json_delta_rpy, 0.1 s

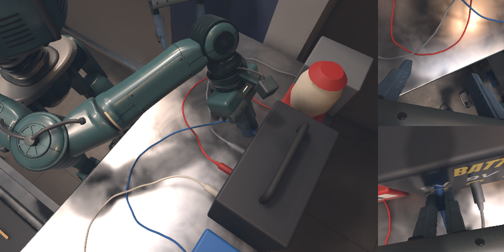R 624 5 1089, 52 -9 -85, -13 -99 2, 13. L 414 119 1137, 41 -37 -83, -67 -74 0, 80. Camera 616 -280 1566, -19 43 -88, 89 45 3

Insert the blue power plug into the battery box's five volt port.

{"right": {"position": {"x": -3.0, "y": 0.3, "z": 0.0}, "grip": 0.00}, "left": {"position": {"x": 0.4, "y": 0.1, "z": 0.0}}}
